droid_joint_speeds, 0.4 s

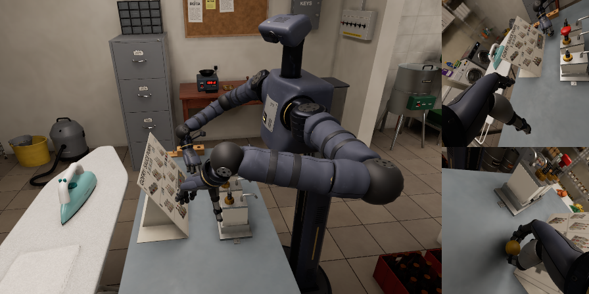R joints 38 55 -61 97 97 -69 -83, 402 -221 31, 0 -1 -100, -33 94 -1, 29, tips 15 24 124, 24 68 125, 6 69 125, -10 40 61, -21 40 55. L joints 81 93 -73 111 116 -68 -39, 419 380 312, 0 0 -100, -57 82 0, 96, tips 15 12 123, 21 -106 124, 4 -106 125, -13 -107 122, -28 -104 102. Torso joints 780. Base. Camera 465 991 807, -14 -88 -46, -99 16 -2

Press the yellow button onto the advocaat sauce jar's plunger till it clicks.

[0.25, 0.06, -0.02, 0.37, 0.09, -0.25, 0.20, 0.85, 0.000, 0.000, 0.000, 0.000, 0.000, 0.000, 0.000, 0.000, 0.000, 0.000, 0.002, -0.008, -0.001, 0.002, -0.006, 0.00, 0.00, 0.00, 0.00, 0.00, -0.01, 0.00, 0.00, 0.000, 0.000, 0.000, 0.000, 0.000, 0.000, 0.000, 0.000, 0.000, 0.000, 0.000, 0.000, 0.000, 0.000, 0.000, -0.002, 0.000, 0.000, 0.000]
